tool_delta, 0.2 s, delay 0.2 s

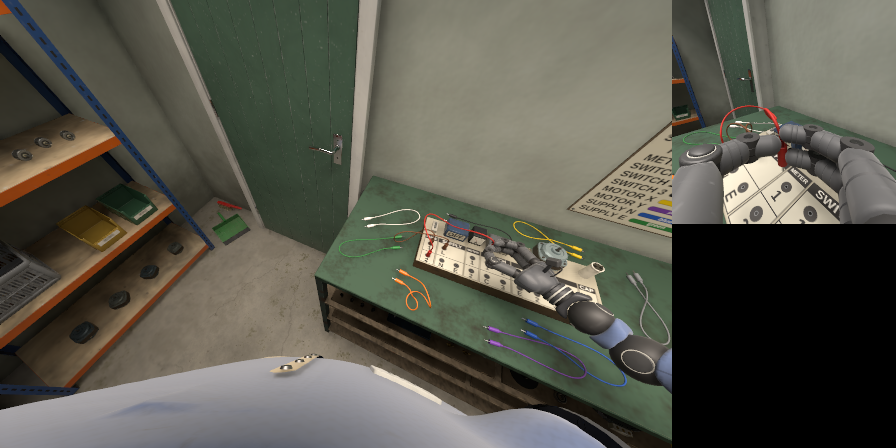R 489 605 388, -43 16 89, 90 12 42, 1, tips 0 -15 159, 15 4 160, -15 13 161. Base. Camera 754, 0 79 62, 100 1 0

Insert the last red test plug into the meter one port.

R467504520499502500499t500504498i500498499m500496498 B500500500
